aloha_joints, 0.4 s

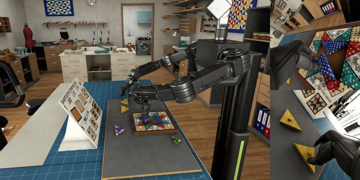R joints 48 58 -64 81 70 -39 0, 579 -340 47, 0 1 -100, 94 34 0, 24, tips 12 14 105, 12 65 106, 5 36 62, -8 34 55, -18 33 50. L joints 71 20 -94 75 113 -66 -83, 464 -4 64, 0 0 -100, 61 80 0, 3, tips 12 -27 105, 13 -49 106, 5 -37 54, -8 -35 48, -18 -34 44. Torso joints 884. Base. Camera 636 1031 597, -9 -94 -33, -99 10 -2
[1.248, 0.347, -1.644, 1.303, 1.980, -1.154, -1.450, 0.04, 0.012, -0.027, 0.105, 0.013, -0.049, 0.106, 0.005, -0.037, 0.054, -0.008, -0.035, 0.048, -0.018, -0.034, 0.044, 0.835, 1.013, -1.116, 1.415, 1.230, -0.678, 0.008, 0.30, 0.012, 0.014, 0.105, 0.012, 0.065, 0.106, 0.005, 0.036, 0.062, -0.008, 0.034, 0.055, -0.018, 0.033, 0.050, 0.884, 0.000, 0.000, 0.000]

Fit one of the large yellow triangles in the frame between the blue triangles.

[1.248, 0.347, -1.644, 1.303, 1.981, -1.154, -1.451, 0.00, 0.013, -0.038, 0.102, 0.015, -0.038, 0.103, 0.005, -0.037, 0.054, -0.008, -0.034, 0.049, -0.018, -0.034, 0.045, 0.834, 1.005, -1.115, 1.388, 1.243, -0.669, -0.019, 0.30, 0.012, 0.015, 0.105, 0.012, 0.063, 0.106, 0.005, 0.037, 0.062, -0.008, 0.034, 0.056, -0.018, 0.033, 0.049, 0.884, 0.000, 0.000, 0.000]
